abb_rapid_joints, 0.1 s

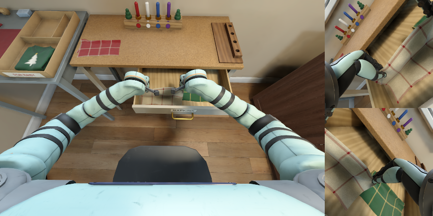R joints 43 33 -43 112 49 -106 90, 502 -102 735, -4 -1 -100, 100 5 -4, 0, tips 13 34 106, 18 43 106, 3 42 105. L joints 44 30 -45 111 48 -107 92, 496 81 733, -4 1 -100, -100 6 4, 0, tips 13 -29 105, 17 -40 105, 4 -40 106. Torso joints 169. Base. Head 0 55. Camera 175 0 1258, 37 0 -93, 0 -100 0
T_ROB_R: MoveAbsJ [42.8,32.8,-42.9,111.8,49.3,-105.6,89.5], vmax, fine, tool0;
T_ROB_R: g_MoveTo 0.0;
T_ROB_R: Set_thumb [13.2,33.8,106.1];
T_ROB_R: Set_index [17.9,43.3,105.8];
T_ROB_R: Set_middle [3.2,41.8,105.4];
T_ROB_L: MoveAbsJ [43.9,30.3,-45.2,111.1,48.3,-107.1,91.7], vmax, fine, tool0;
T_ROB_L: g_MoveTo 0.0;
T_ROB_L: Set_thumb [12.7,-28.8,105.3];
T_ROB_L: Set_index [17.5,-40.4,104.9];
T_ROB_L: Set_middle [3.8,-39.8,106.5];
Set_torso [169.0];
Set_base [0.0,0.0,0.0];
Set_head [0.1,55.0];

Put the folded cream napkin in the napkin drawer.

T_ROB_R: MoveAbsJ [44.0,32.3,-43.3,107.3,48.3,-101.5,86.9], vmax, fine, tool0;
T_ROB_R: g_MoveTo 0.5;
T_ROB_R: Set_thumb [14.2,51.7,100.3];
T_ROB_R: Set_index [16.5,34.9,102.0];
T_ROB_R: Set_middle [3.3,37.5,103.0];
T_ROB_L: MoveAbsJ [44.9,29.9,-45.8,106.6,46.8,-102.4,89.0], vmax, fine, tool0;
T_ROB_L: Set_thumb [13.7,-43.2,100.5];
T_ROB_L: Set_index [16.7,-33.2,102.2];
T_ROB_L: Set_middle [4.1,-34.4,103.7];
Set_base [0.0,0.1,0.0];
